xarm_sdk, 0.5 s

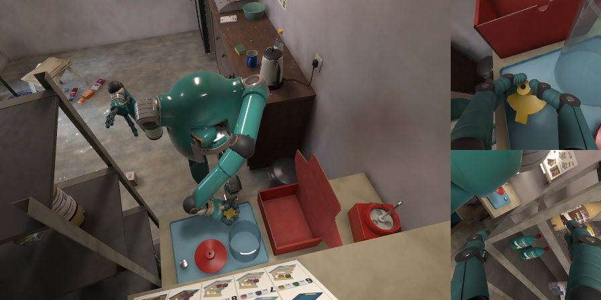R 1 -375 301, 97 5 -23, 22 -47 86, 126, tips 0 -75 146, 12 74 147, -12 74 147. L 432 21 66, 7 71 -70, 93 -30 -21, 10, tips 0 14 144, 12 -7 143, -12 -20 147. Base. Camera 849 -73 1132, -58 11 -81, 26 97 -6
right.set_servo_cartesian([1.4, -374.6, 301.2, 104.7, -27.6, 85.8])
right.set_gripper_position(850)
right.move_thumb(0.0, -74.9, 145.6)
right.move_index(11.5, 73.7, 146.7)
right.move_middle(-11.5, 73.7, 146.7)
left.set_servo_cartesian([432.0, 21.0, 66.2, -163.2, -43.2, 60.4])
left.set_gripper_position(68)
left.move_thumb(0.0, 13.8, 143.8)
left.move_index(11.5, -6.6, 142.8)
left.move_middle(-11.5, -20.1, 146.9)
base.move(0.0, 0.0, 0.0)

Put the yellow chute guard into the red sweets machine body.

right.set_servo_cartesian([1.3, -374.5, 301.1, 104.8, -27.6, 85.7])
right.move_index(11.5, 73.6, 146.8)
right.move_middle(-11.5, 73.6, 146.8)
left.set_servo_cartesian([424.1, 44.9, 179.4, -160.5, -41.9, 45.0])
left.set_gripper_position(0)
left.move_thumb(0.0, 3.0, 139.0)
left.move_index(11.5, -6.3, 142.8)
left.move_middle(-11.5, -4.8, 141.6)
base.move(-0.2, -0.1, 0.0)
